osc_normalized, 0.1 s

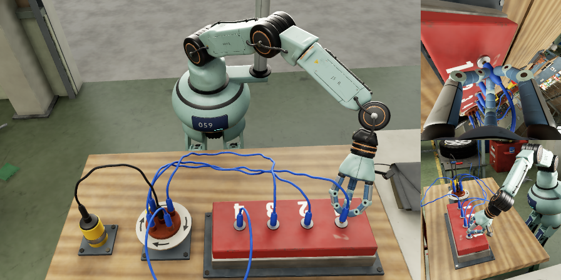R 614 380 147, 57 -26 -78, 72 -30 63, 10, tips 0 -10 144, 13 7 144, -13 6 145. Base. Camera 1177 102 960, -72 -7 -69, -3 100 -7

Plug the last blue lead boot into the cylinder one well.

[0.003, -0.006, -0.008, 0.000, 0.000, 0.000, 1.00, 0.000, 0.000, 0.000, 0.000, 0.000, 0.000, 0.000, 0.000, 0.000, 0.000, 0.000, 0.000]
